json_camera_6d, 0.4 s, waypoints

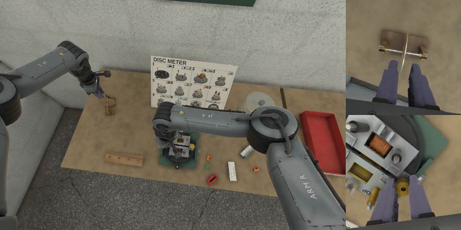R -25 136 748, 0 41 91, -76 59 -27, 20. L -378 -109 809, 0 41 91, 14 90 -40, 20. Base. Head 7 66. Camera 836, 0 -41 -91
{"right": {"position": [-0.025, 0.136, 0.748], "rotation": [0.651, 0.692, -0.311, -0.759, 0.594, -0.269], "gripper": 0.020}, "left": {"position": [-0.378, -0.109, 0.809], "rotation": [0.990, -0.130, 0.057, 0.142, 0.904, -0.404], "gripper": 0.020}, "base": [0.000, 0.000, 0.000], "head": [0.123, 1.152]}

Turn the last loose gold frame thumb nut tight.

{"right": {"position": [-0.025, 0.136, 0.747], "rotation": [0.082, 0.909, -0.408, -0.997, 0.073, -0.037], "gripper": 0.030}, "left": {"position": [-0.378, -0.109, 0.809], "rotation": [0.990, -0.130, 0.057, 0.142, 0.904, -0.404], "gripper": 0.020}, "base": [0.000, 0.000, 0.000], "head": [0.123, 1.152]}
